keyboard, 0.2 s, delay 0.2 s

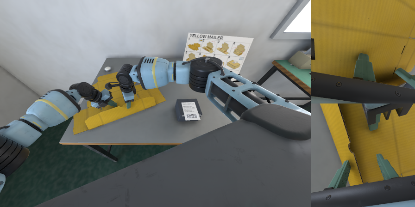R -171 483 386, -21 98 5, -38 -13 91, 60. L -260 525 399, 41 87 27, 81 -48 34, 0. Base. Head -21 52. Camera 540, 0 79 61, 100 0 0

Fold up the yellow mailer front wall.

R> d10 f4 s24 k4 l1 x32
